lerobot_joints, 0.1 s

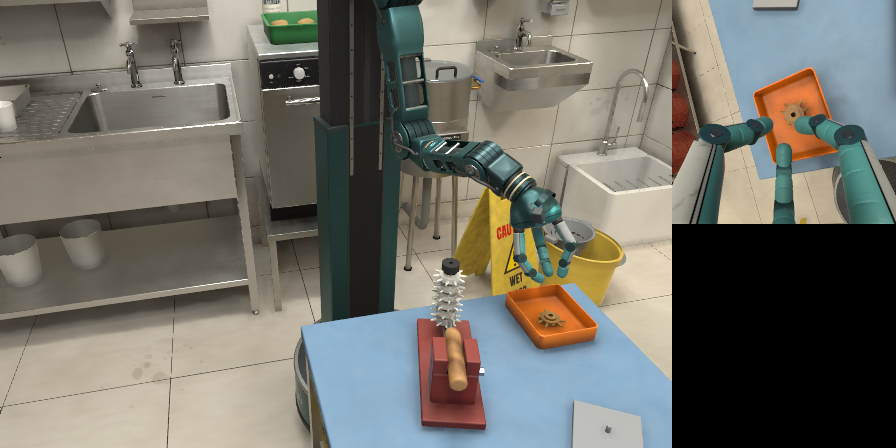R joints -3 10 97 26 -42 143, 620 61 971, 50 6 -86, -77 -43 -48, 28, tips 0 -23 152, 19 11 153, -19 11 153. Torso joints 789. Base. Camera 1275 -638 1591, -80 33 -50, 39 92 -2
{"j1.pos": -2.5, "j2.pos": 10.3, "j3.pos": 97.3, "j4.pos": 25.6, "j5.pos": -41.5, "j6.pos": 143.4, "grip.pos": 19, "thumb_x.pos": 0.0, "thumb_y.pos": -22.5, "thumb_z.pos": 152.2, "index_x.pos": 19.3, "index_y.pos": 11.2, "index_z.pos": 152.6, "middle_x.pos": -19.3, "middle_y.pos": 11.1, "middle_z.pos": 152.5, "t1.pos": 789.4, "forward.pos": 0.0, "left.pos": 0.0, "turn_left.pos": 0.0}

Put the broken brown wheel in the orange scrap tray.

{"j1.pos": -2.1, "j2.pos": 4.2, "j3.pos": 108.3, "j4.pos": 25.1, "j5.pos": -43.6, "j6.pos": 144.1, "grip.pos": 19, "thumb_x.pos": 0.0, "thumb_y.pos": -22.1, "thumb_z.pos": 152.1, "index_x.pos": 19.4, "index_y.pos": 10.8, "index_z.pos": 152.3, "middle_x.pos": -19.1, "middle_y.pos": 11.0, "middle_z.pos": 152.3, "t1.pos": 789.4, "forward.pos": 0.1, "left.pos": 0.0, "turn_left.pos": 0.0}
